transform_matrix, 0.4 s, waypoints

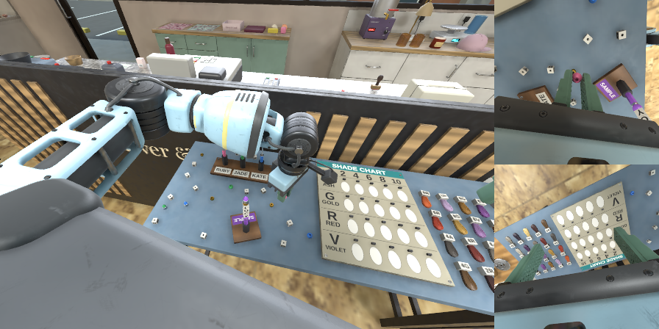R 399 -280 1180, 0 0 -100, 0 100 0, 110. L 450 43 952, 0 -1 -100, -93 37 -1, 15. Base. Head 22 47. Camera 146 30 1386, 63 26 -73, 38 -92 0
right matrix: -1.000 0.002 0.005 0.399 0.002 1.000 -0.003 -0.280 -0.005 -0.003 -1.000 1.180; gripper: 0.110
left matrix: -0.366 -0.931 0.003 0.450 -0.931 0.366 -0.007 0.043 0.005 -0.005 -1.000 0.952; gripper: 0.015
base: 0.000 0.000 0.000
head: 0.392 0.825

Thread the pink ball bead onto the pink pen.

right matrix: -1.000 0.002 0.005 0.399 0.002 1.000 -0.004 -0.280 -0.005 -0.004 -1.000 1.180
left matrix: -0.463 -0.886 0.000 0.486 -0.886 0.463 -0.001 0.121 0.001 -0.001 -1.000 1.003; gripper: 0.011
